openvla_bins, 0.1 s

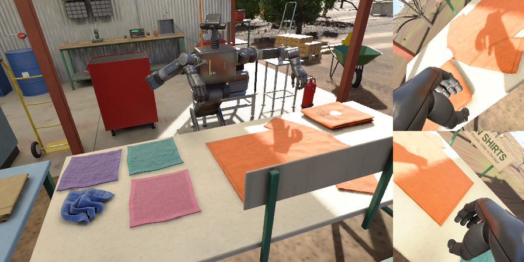R 21 -182 1319, 6 87 49, 46 41 -79, 37, tips 15 23 124, 21 74 125, 4 76 125, -12 76 122, -28 79 109. L 653 -291 1561, 6 87 48, -18 -47 87, 37, tips 16 -23 124, 21 -74 125, 4 -76 125, -12 -76 122, -28 -79 109. Base. Camera 1516, -6 -87 -48

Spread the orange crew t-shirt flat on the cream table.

133 144 126 129 132 131 109 128 127 128 128 129 128 128 128 128 128 128 128 128 128 128 117 141 122 128 126 127 107 128 131 128 128 126 128 128 128 128 128 128 128 128 128 128 128 128 128
